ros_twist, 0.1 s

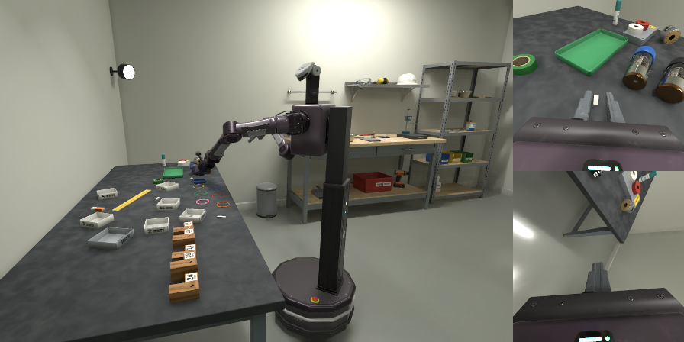R 651 -330 1048, 68 10 -73, 73 -3 68, 0. L 780 185 889, 84 -20 -50, -23 -97 0, 24. Base. Camera -453 1518 1359, 48 -84 -25, -87 -49 0

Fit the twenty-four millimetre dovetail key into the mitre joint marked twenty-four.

right_twist: {linear: {x: 0.000, y: 0.000, z: 0.000}, angular: {x: 0.00, y: 0.00, z: 0.00}}
right_gripper: {position: 0.000}
left_twist: {linear: {x: -0.005, y: 0.014, z: -0.002}, angular: {x: 0.00, y: 0.00, z: 0.00}}
left_gripper: {position: 0.024}
cmd_vel: {linear: {x: 0.000, y: 0.000}, angular: {z: 0.00}}
